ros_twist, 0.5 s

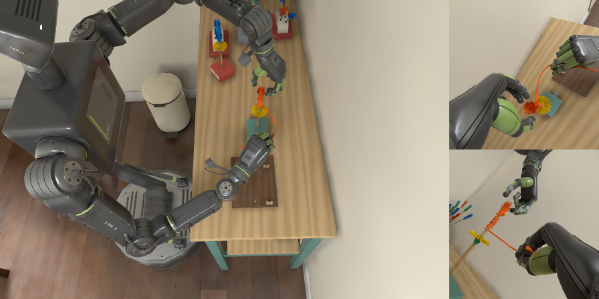R 551 12 176, 59 67 -44, 29 33 90, 0, tips 15 43 124, 23 49 125, 6 48 125, -10 43 56, -22 42 51. L 540 125 289, -32 14 -94, -85 40 35, 34, tips 15 -22 124, 24 -71 125, 6 -71 125, -10 -41 66, -21 -39 59. Base. Camera 471 -515 1056, -6 48 -87, 100 -2 -8

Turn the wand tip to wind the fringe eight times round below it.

right_twist: {linear: {x: 0.000, y: -0.001, z: -0.004}, angular: {x: 0.00, y: 0.00, z: 0.00}}
right_gripper: {position: 0.000}
right_thumb: {thumb_x: 0.000, thumb_y: 0.000, thumb_z: 0.000}
right_index: {index_x: 0.000, index_y: 0.000, index_z: 0.000}
right_middle: {middle_x: 0.000, middle_y: 0.000, middle_z: 0.000}
right_ring: {ring_x: 0.000, ring_y: 0.000, ring_z: 0.000}
right_little: {little_x: 0.000, little_y: 0.000, little_z: 0.000}
left_twist: {linear: {x: 0.000, y: 0.001, z: -0.017}, angular: {x: -0.02, y: -0.01, z: -1.94}}
left_gripper: {position: 0.029}
left_thumb: {thumb_x: 0.000, thumb_y: -0.009, thumb_z: 0.000}
left_index: {index_x: 0.000, index_y: 0.003, index_z: 0.000}
left_middle: {middle_x: 0.000, middle_y: 0.002, middle_z: 0.000}
left_ring: {ring_x: 0.000, ring_y: 0.002, ring_z: -0.001}
left_little: {little_x: 0.000, little_y: 0.000, little_z: 0.000}
cmd_vel: {linear: {x: 0.000, y: 0.000}, angular: {z: 0.000}}
